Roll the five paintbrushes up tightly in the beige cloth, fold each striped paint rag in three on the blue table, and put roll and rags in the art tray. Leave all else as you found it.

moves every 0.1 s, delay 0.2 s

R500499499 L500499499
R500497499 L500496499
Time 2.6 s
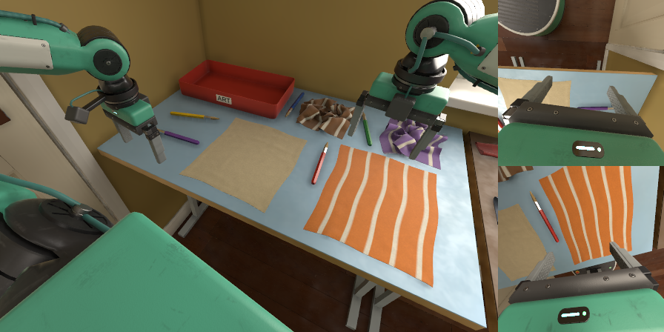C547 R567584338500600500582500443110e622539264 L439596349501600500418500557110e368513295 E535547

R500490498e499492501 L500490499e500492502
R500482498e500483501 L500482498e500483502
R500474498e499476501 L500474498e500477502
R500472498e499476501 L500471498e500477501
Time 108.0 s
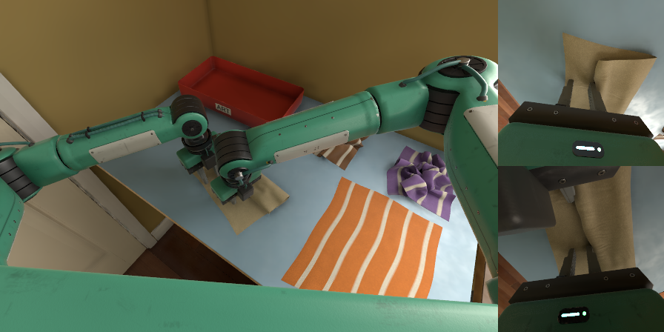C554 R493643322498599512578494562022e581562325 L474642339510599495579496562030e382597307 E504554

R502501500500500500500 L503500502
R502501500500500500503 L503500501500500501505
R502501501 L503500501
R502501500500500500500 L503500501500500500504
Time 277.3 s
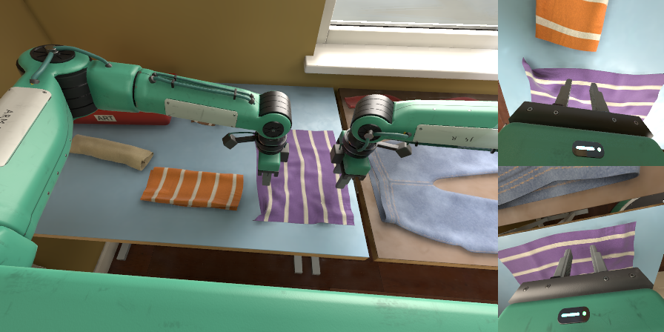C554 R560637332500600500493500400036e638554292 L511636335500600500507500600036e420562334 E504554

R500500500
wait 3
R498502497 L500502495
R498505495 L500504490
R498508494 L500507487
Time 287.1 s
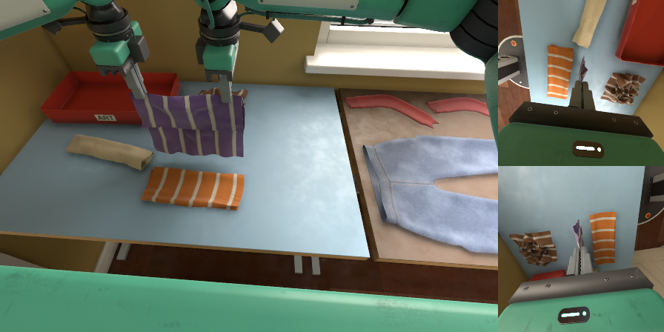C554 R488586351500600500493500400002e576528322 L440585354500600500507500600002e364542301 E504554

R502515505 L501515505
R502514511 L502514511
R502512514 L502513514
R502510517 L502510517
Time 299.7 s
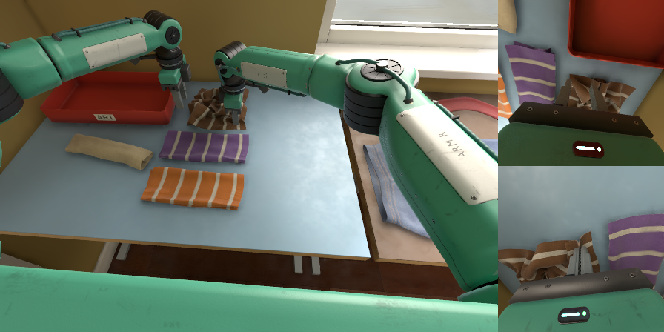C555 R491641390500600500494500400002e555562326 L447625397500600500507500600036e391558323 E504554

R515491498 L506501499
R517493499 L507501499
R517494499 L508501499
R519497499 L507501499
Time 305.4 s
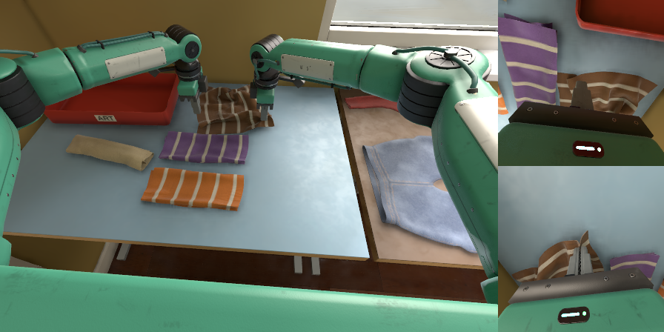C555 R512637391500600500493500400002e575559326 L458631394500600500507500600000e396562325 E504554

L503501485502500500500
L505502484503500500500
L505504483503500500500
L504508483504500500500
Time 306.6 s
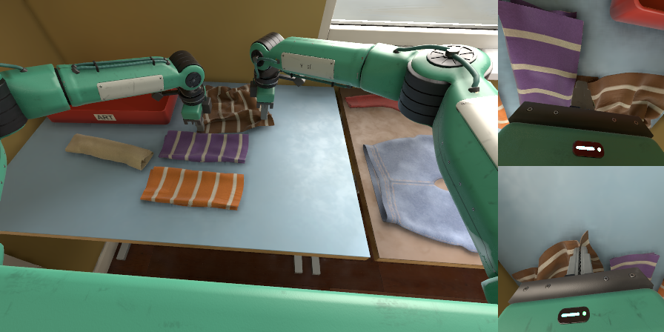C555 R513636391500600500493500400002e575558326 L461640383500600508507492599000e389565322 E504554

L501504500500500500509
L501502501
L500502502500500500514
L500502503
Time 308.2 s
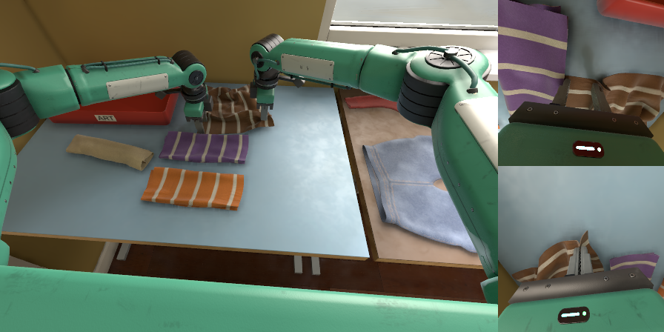C554 R512637391500600500493500400002e575559326 L462642388501600508507492599043e393566324 E504554

L500503499498500501495
L500504498496500501500
L500504498494500500494
L500504498495500500494
L500503499497500501494
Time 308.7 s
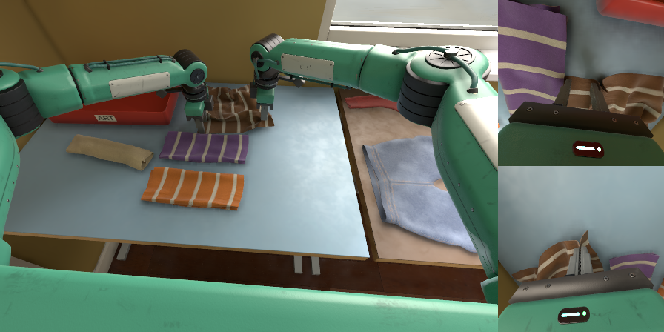C554 R512637391500600500493500400002e575559326 L462642388500600505507495600038e394566324 E504554

L500503500499500501494
L500503501
L500503502500500500494
L500503502
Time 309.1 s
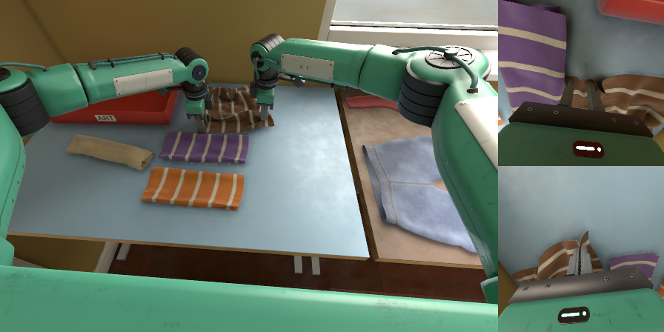C554 R512637391500600500493500400002e575559326 L462642388500600500507500600026e396567325 E504554

L500503502500500500494
L500503502
L500503502500500500495
L500503502
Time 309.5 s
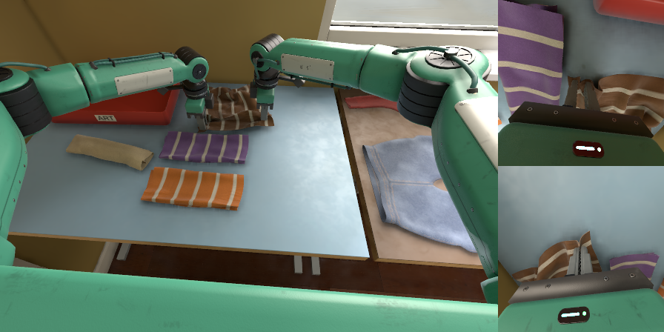C554 R512637391500600500493500400002e575559326 L462642390500600500507500600014e397567326 E504554

L500503502500500500497
L500503502
L500503501500500500497
L500503501
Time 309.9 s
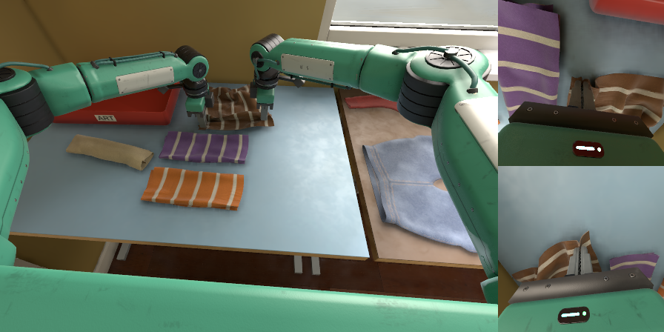C554 R512637391500600500493500400002e575559326 L462642391500600500507500600003e398567326 E504554

L500503502
L500503501500500501504
L500503500
hold
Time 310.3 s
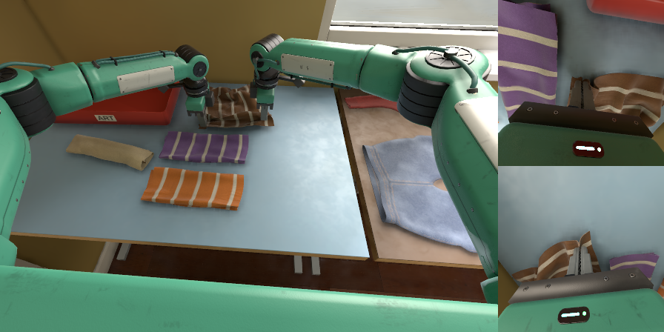C554 R512637391500600500493500400002e575559326 L462642392501600500507500600002e398567326 E504554

hold
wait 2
R501495500 L500498500
R501490500 L500493500
R501486500 L500487501
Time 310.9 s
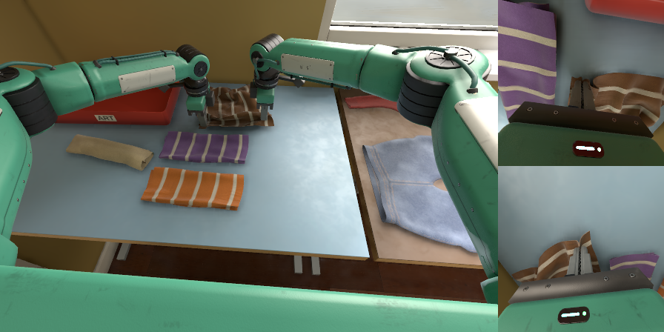C554 R512637391500600500493500400002e575559326 L462642392500600500507500600002e399567326 E504554

R502483499 L501482501
R503481500 L501479501e501489501
R503480500 L501477501e502487502
R503478500 L501475502
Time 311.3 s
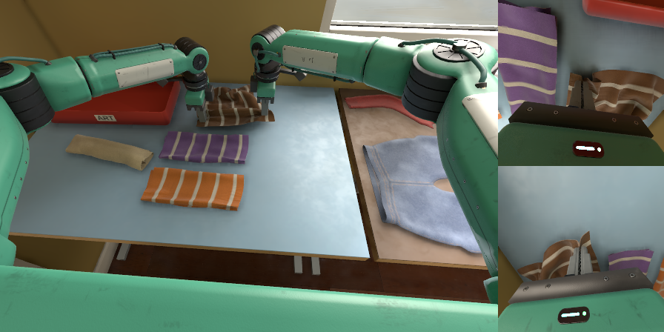C554 R513630391500600500493500400002e576555326 L462636393500600500507500600002e398564326 E504554

R504474501 L502474502
R505473501 L503472503
R505472501e501485498 L504470503
R507472500 L505468503
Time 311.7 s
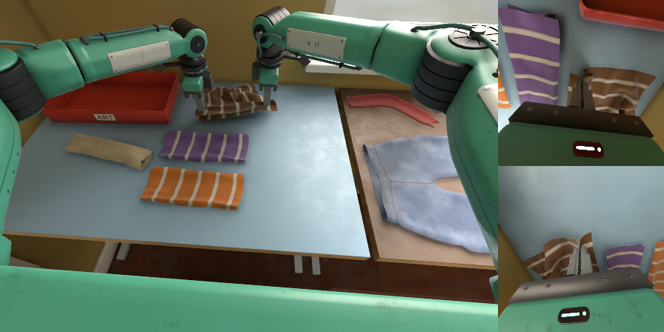C555 R514620392500600500493500400002e577549325 L463625394500600500507500600002e399558327 E504554

R508471501 L506468503
R510470501 L508467503
R512469501 L510466502
R513468500 L511465502
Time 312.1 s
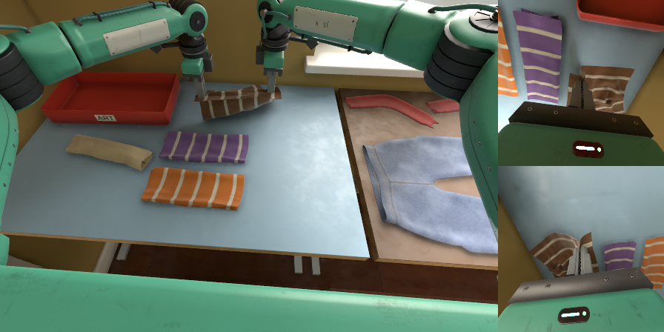C554 R517610393500600500494500400002e579545325 L464614395500600500507500600002e400554327 E504554

R514468500 L512465502e516483505
R516468500 L514464502e518481505
R518468500 L516465501
R518468499 L517465501
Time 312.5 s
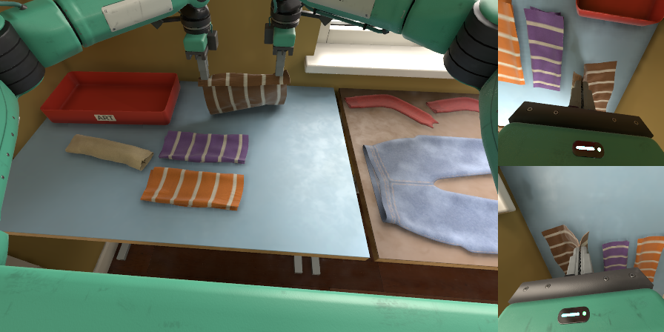C555 R522597394500600500494500400002e582538323 L469600397500600500507500600002e404548329 E504554

R519468499 L518466500
R521470498 L520467499
R522471498 L521468499
R523474497 L523470498
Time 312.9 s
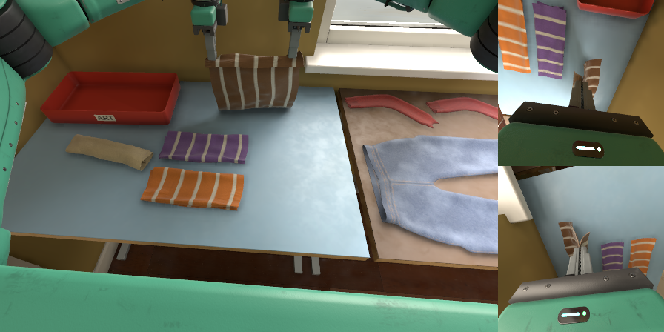C555 R529584394500600500494500400002e586532321 L476586397500600499507501600002e411541330 E504554

R523476497 L524472498e527485502
R524479497 L524476497e527486502
R525481497 L525479497e527490501
R525485496 L526483496e529493502
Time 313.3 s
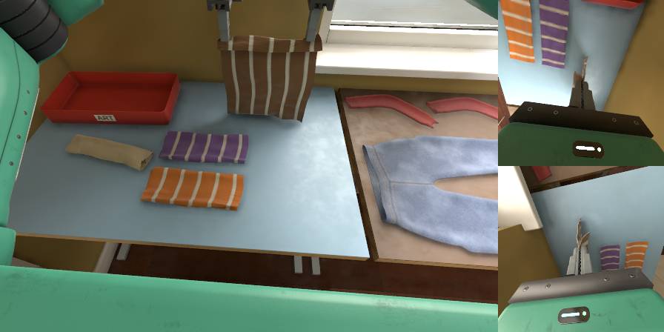C555 R538574394500600500493500400002e592527318 L486574397500600499507501600002e420535331 E504554

R525488496 L526486496e529493501
R525491496 L526489496
R524492496 L525492496
R522494497 L523494496
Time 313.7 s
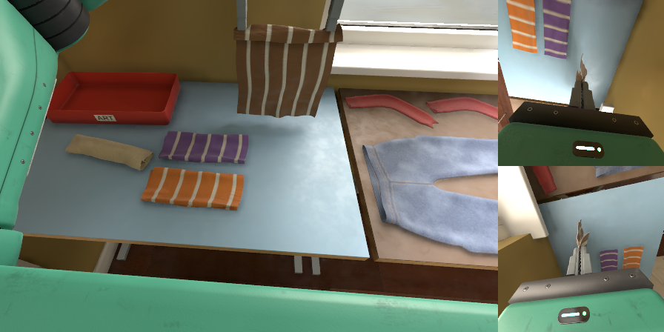C555 R549569393500600500493500400002e598525315 L497567396500600499507501600002e430530332 E504554

R520495497 L522495496
R518496497 L519496497
R516496497 L517496497
R513497497 L514497497
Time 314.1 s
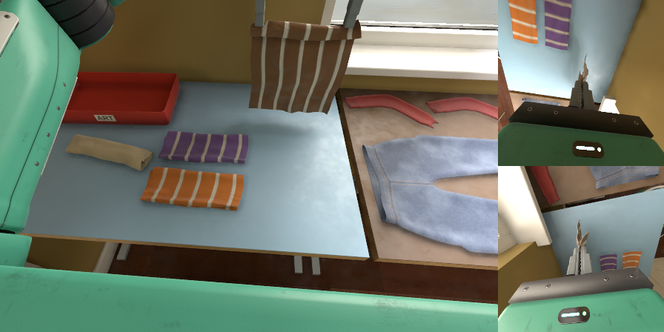C555 R558567392500600500493500400002e604524312 L507565395500600499507501600002e440529332 E504554

R510498497 L511498497
R505499498 L506499497
L501499498
R499499498
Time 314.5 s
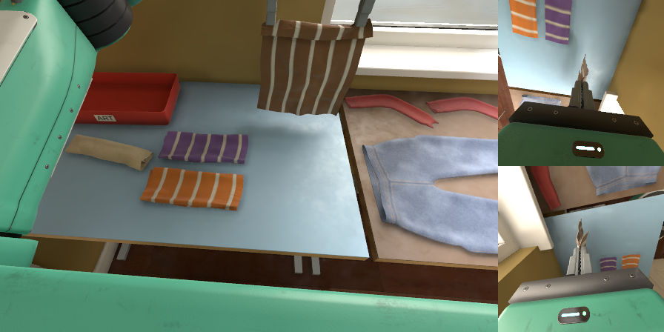C554 R563566391500600500493500400002e607524310 L512565395500600500507501600002e446529331 E504554

hold
hold
hold
R498498499 L498499498
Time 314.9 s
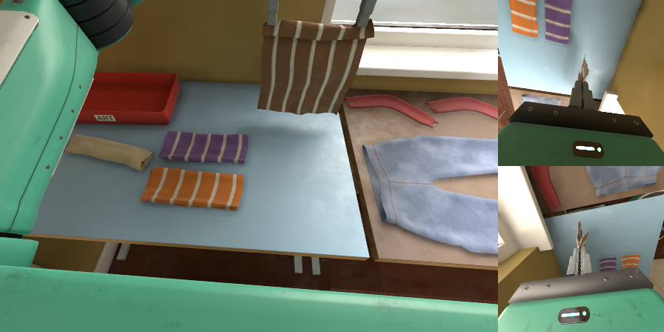C555 R564566391500600500493500400002e608524310 L513565395500600500507500600002e447529331 E504554

R497498499 L497499498
hold
hold
hold
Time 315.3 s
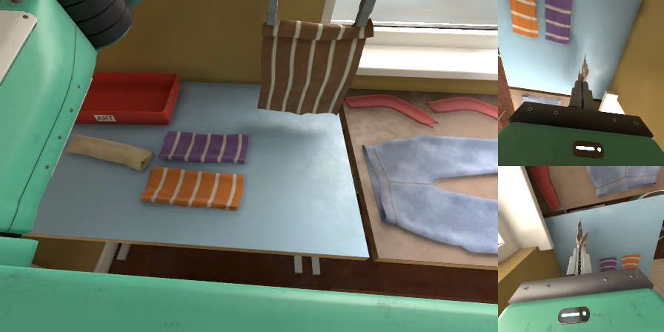C555 R563566391500600500493500400002e607524310 L512564394500600500507500600002e446529331 E504554

hold
hold
hold
hold
hold
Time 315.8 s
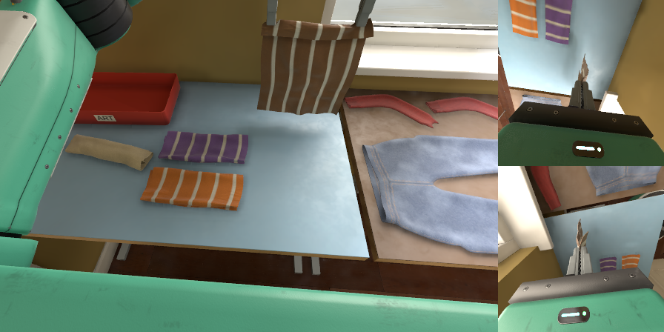C555 R563566391500600500493500400002e607524310 L512564394500600500507500600002e446529331 E504554

hold
R499500498 L499500498
R500505497 L499505497
R500510495 L498510495
R501514494e504505500 L498514494
R500515493e505505499 L498515493
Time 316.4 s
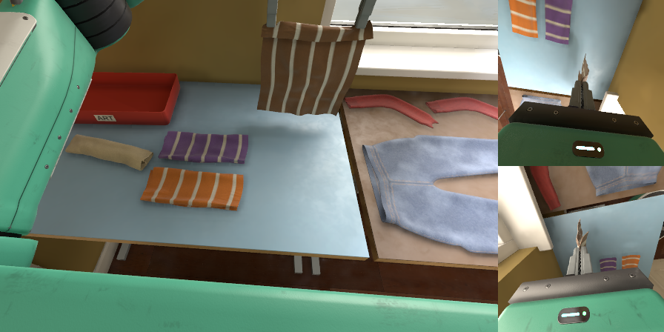C554 R563567391500600500493500400002e608525310 L512566394500600500507500600002e445529331 E504554

R499515491 L498516490
R499516489 L498516488e490508502
R499517486 L498517486e488507501
R499517484 L498516484
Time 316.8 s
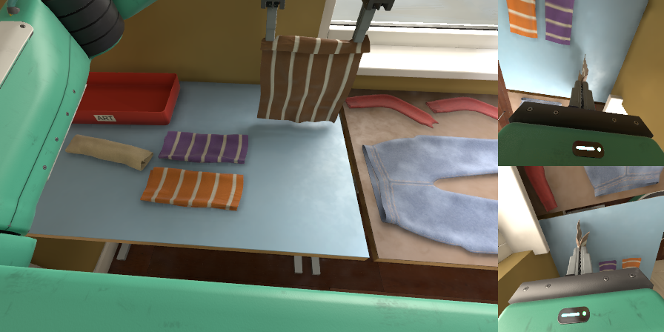C555 R564575387500600500493500400002e613527308 L512574390500600500507500600002e440533333 E504554

R498517483 L498517482
R498517481 L497517481
R498518480 L497518480
R498518480 L497518479
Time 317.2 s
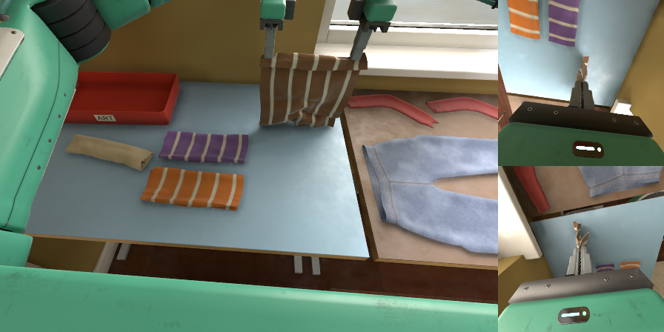C554 R563582382500600500493500400002e617530306 L512580385500600500507500600002e435535333 E504554

R498518479 L498518479
R498518478 L498519478
R498519477499500500500 L497519477e489508500
R498520477 L497519477e490507500
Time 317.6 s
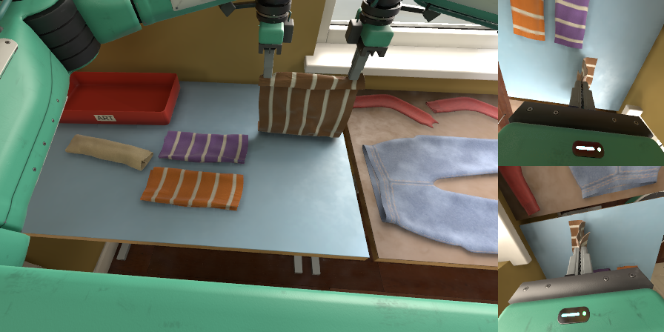C554 R563589373500600500493500400002e623533303 L511588377500600500507500600002e429539333 E504554

R498520477498500500500 L497519477499500500500e491509500
R498520477 L498520477498500500500e494513501
R498521477498500500500 L498521477497500500500e495514501
R498521477498500500500 L497521477e493512500
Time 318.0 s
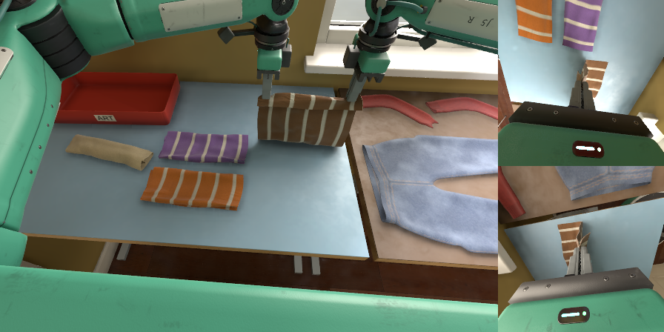C554 R562598364500600499493499400002e628536300 L510597367500600499507501600002e424543333 E504554

R498521477497500501500 L497521476498500500500e494512500
R497521477 L497520477497500500500e495512500
R498520477497501500500 L498520477497500500500
R498520477 L498521477497500500500
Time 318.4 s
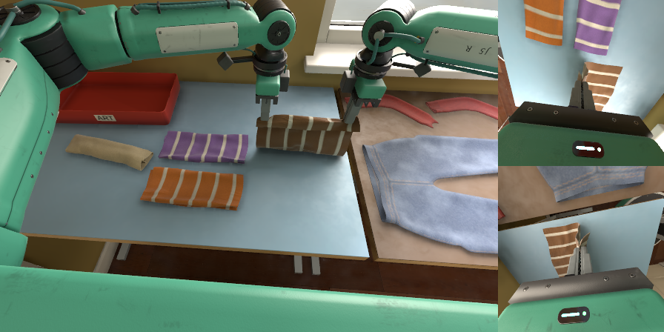C554 R562607355499600495494495400002e631540298 L510606358500600496507504600002e421547333 E504554

R498520478497500500500e503507498 L497521477497500500500
R498520477497499500500 L497520477497500500500
R498519477497500500500 L497519477497500500500
R498519478497500500500 L498518477497500500500
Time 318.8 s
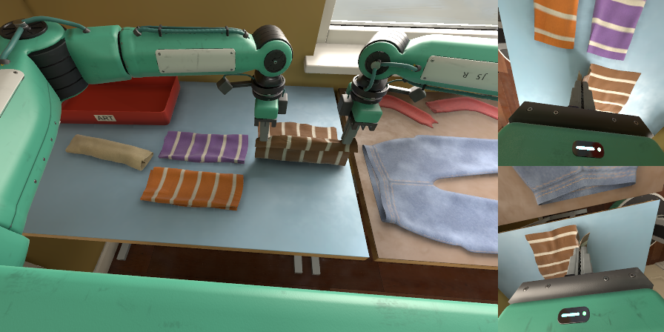C554 R561616346499600492493492401002e634543296 L509615349500600492507508599002e419552333 E504554

R498518478496500500500 L498518478496500501500
R498517478496500500500 L497517478496500501500
R498516478496500500500 L497516478496500500500e498510499
R498515478495500500500 L497514478496500500500e498510499
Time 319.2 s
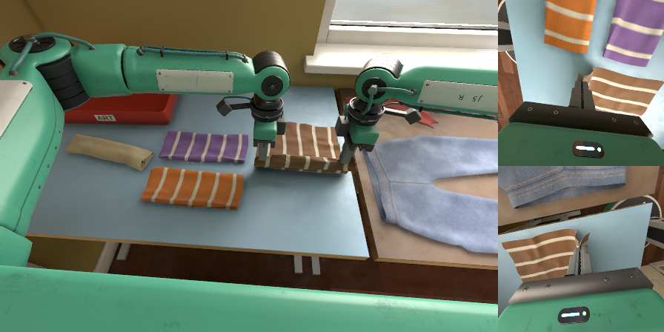C554 R560624337499599487493487401002e636547294 L508623340499599487507513599002e417558333 E504554

R498512479495500500500 L498512479496500500500e499510499
R498512479496500500500 L498512479496500500500e499511499
R498510480497500501500 L498510480496500500500e499509499
R498509480496500500500 L497509480496500501500e499509499
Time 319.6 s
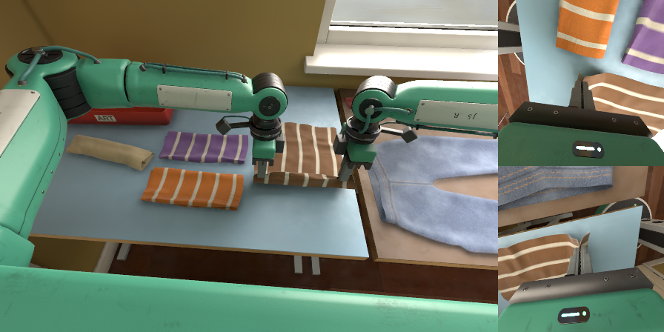C554 R560631328499598481493481402002e637551294 L508630331499598481507519598002e417563333 E504554

R499506481496500500500 L498506481497500501500e499508499
R498505482 L498505482497500500500e501505500
R499504484498500500500e503503499 L498504483e500504500
R499504486 L498504486498500500500
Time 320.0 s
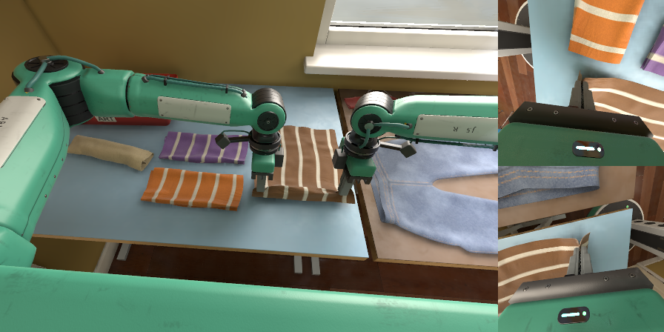C554 R559635320498597476493476403002e638553293 L507633323498597477507524597002e416566332 E504554

R499505492501500500500 L498505492500500500500
R499510497503500500500 L499510497503500500500
R499511502507500499500 L499511502508500499500
R500511504510500499500 L500511504510500499500
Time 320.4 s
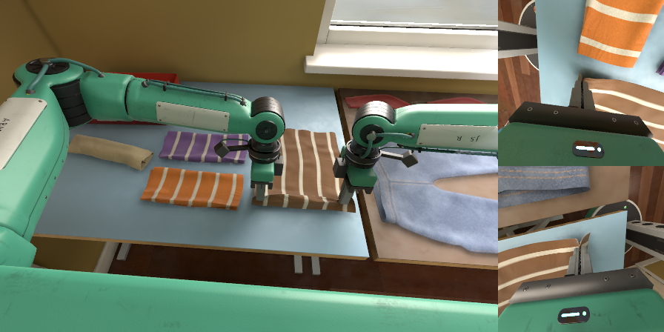C554 R559637316498597476494476403002e639553291 L507635319498597476507524597002e416567332 E504554

R500508504510500499500 L499509504510500499500
R500507502509500499500 L499507502509500500500
R500506502508500499500 L499506502508500500500
R500505501507500500500 L500505502507500499500
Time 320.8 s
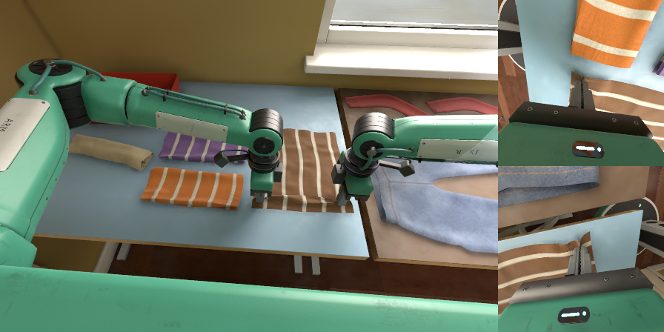C554 R559641318499599490493490401002e640555290 L507640321499599490507510599002e416567332 E504554

R500503501
hold
hold
hold
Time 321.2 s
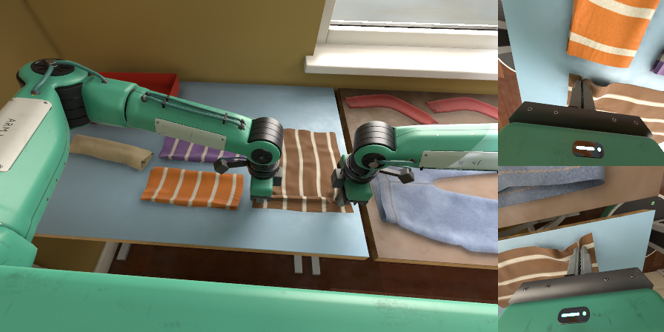C554 R559643318499600496493496400002e641556289 L507642322500600496507504600002e417567333 E504554

hold
R499500500501500499500 L499500500
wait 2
R500500499 L499500499
hold
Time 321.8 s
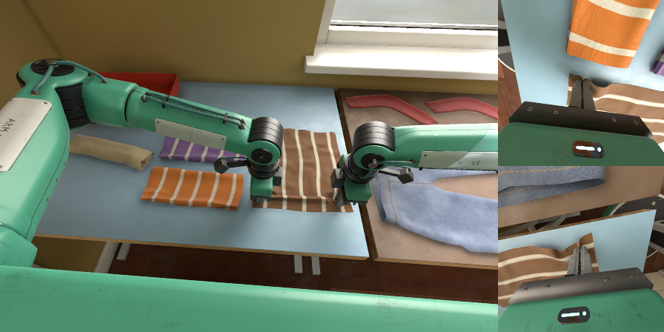C554 R559643318500600497493497400002e640556290 L507642322500600496507504600002e417567332 E504554

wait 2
R499502497502500500500 L499501498502500500500
R499503495503500500510 L499503496504500500510
R499503493502500500506 L498502493503500500506
R500503493501500499504 L498502493501500500510
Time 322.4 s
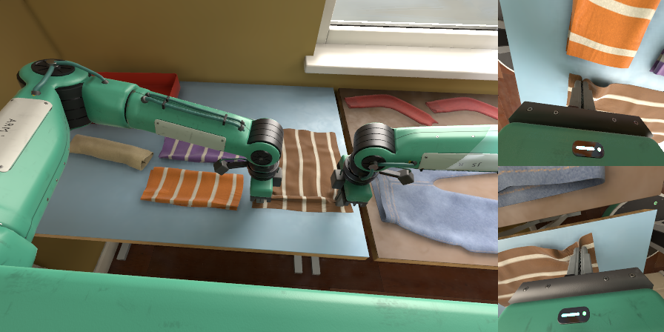C554 R559643318499600499493499400002e641556289 L507642322500600498507502600002e417568332 E504554

R500503492 L499502493
R500503492500500500508 L499502493500500501508
R499503492 L499502492
R499503492499500500507 L499502492500500500507
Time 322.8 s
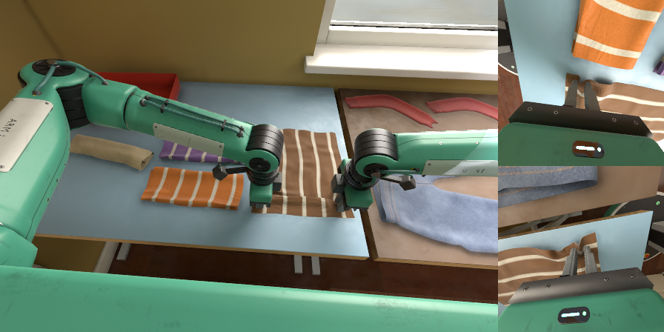C554 R559643316500600500493500400021e641557289 L507642319500600500507500600021e417568333 E504554

R499503491 L499502492
R499503491500500499508 L499502492500500500508
R500503491 L499502492
R500503492e499500501 L499502493
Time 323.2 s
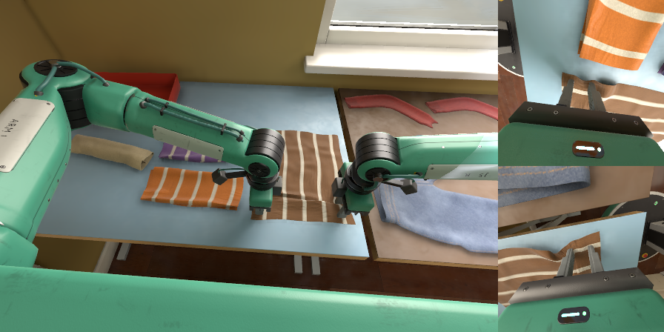C554 R559643313500600500493500400035e642557288 L507642317500600500507500600036e417568333 E504554

R500502494499500500500e500497501 L499501494
R500499496e500498500 L499499496e500496501
R500495498 L499494498e499493501
R500490500 L500489500
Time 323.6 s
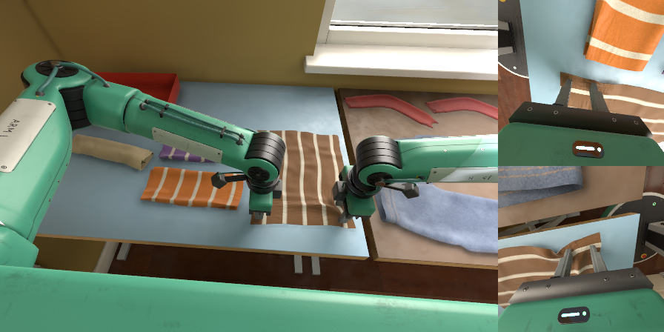C554 R559643311500600500493500400036e642556287 L506642314500600500506500600036e418567333 E504554

R499485503 L500485503
R499484506 L501484507
R499486512 L502486513
R499489518 L503490517
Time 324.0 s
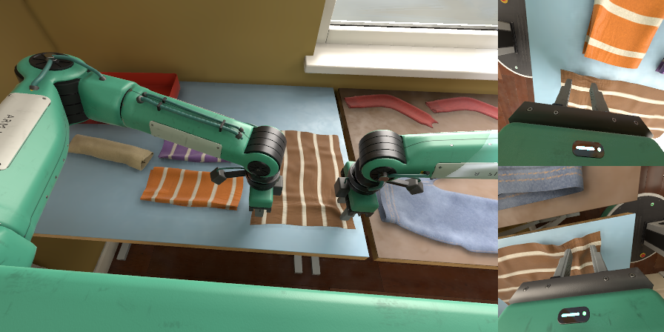C554 R559639312500600500493500400036e642555287 L506638315500600500506500600037e417565333 E504554

R499493521 L504494520
R500496521 L504497521
R500500519 L503500520
R500502517 L503502518
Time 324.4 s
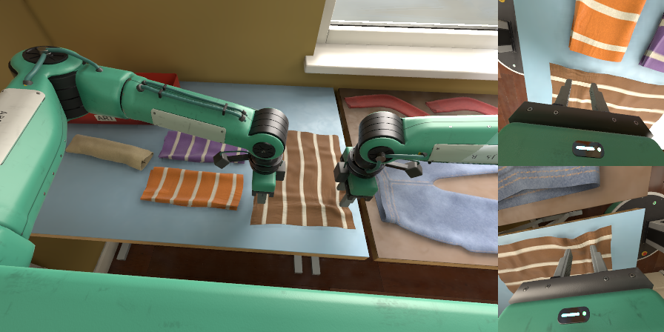C554 R559635319500600499493499400036e641552288 L508634323500600500507500600037e417562333 E504554

R499503515 L502503514
R499503512 L501503511
R499501506e497498504 L500502506
R500500502
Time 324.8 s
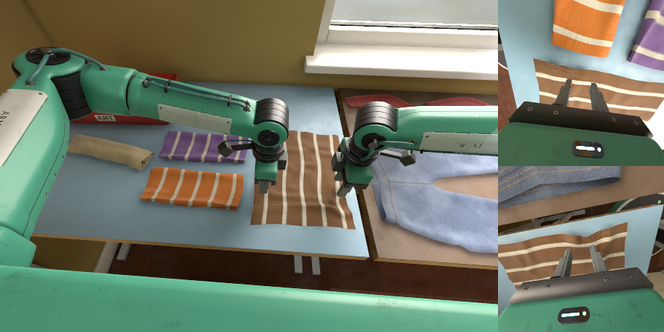C554 R559637327500600499493499400036e639553291 L509635330500600500506500600037e418563333 E504554

hold
hold
R498502498 L500502499
R497505497 L500506498
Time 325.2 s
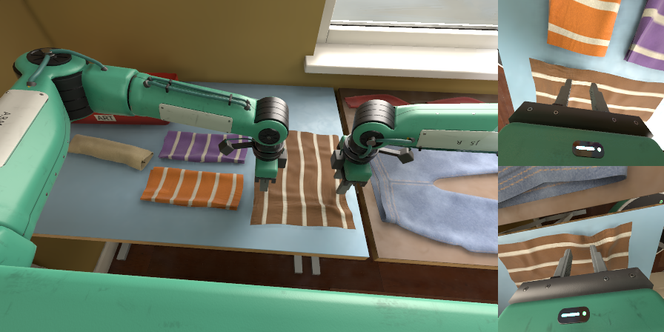C554 R559637328500600500493500400036e639552292 L510636331500600500507500600037e418563333 E504554

R497508496 L501509497
R498509497 L500509496
R498509497 L500509497
R499508498 L499508498e501502500
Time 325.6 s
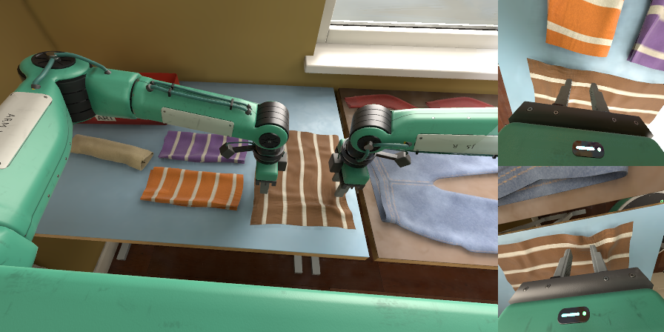C554 R558639327500600500493500400036e638553292 L510639330500600500507500600037e419565333 E504554

R499506499 L499506499
R500504499 L499504499
R499504499 L500504499
R499503499 L500504499
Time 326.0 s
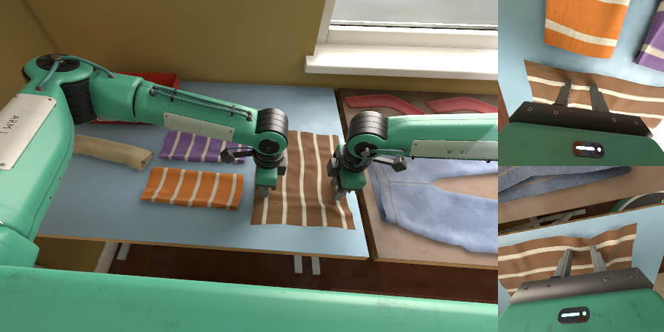C554 R558643327500600500494500400036e638555293 L510642330500600500506500600037e419566333 E504554

R499503500
R500503500
hold
hold
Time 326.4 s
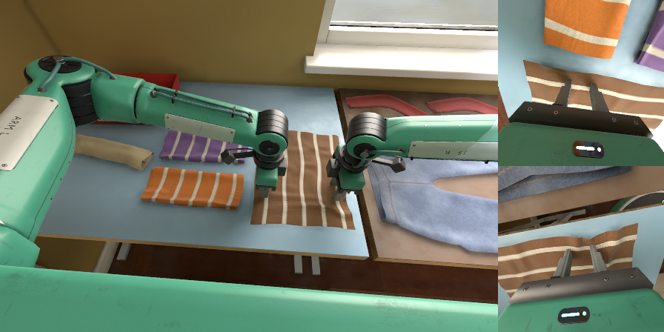C554 R558644327500600500494500400036e638556293 L510642330500600500506500600037e420566334 E504554

R500503501501500500494 L499504500500500500494
R500503502 L499504501
R500503502500500500494 L500504502500500500494
R500503503 L500504503
R500503503500500500494 L499504503500500500494
